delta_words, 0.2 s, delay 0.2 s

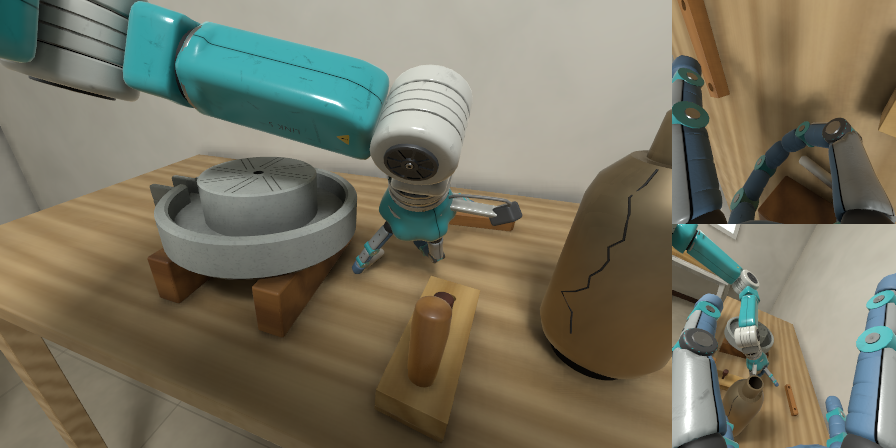R 334 -151 134, -83 11 55, 56 26 79, 126, tips 0 -73 123, 92 0 112, 0 72 123, -92 0 112. L 109 223 379, 20 80 56, 43 44 -79, 0, tips 0 7 111, 87 0 116, 0 -3 111, -89 0 114. Base. Head 28 28. Camera 262, 0 47 88, 100 0 0

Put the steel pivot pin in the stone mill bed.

R right 0t500500500i503500497r497500497 L right 9 away 11 tipaway 0 open 1t500499499i500500500m500502498r502500501 E499500
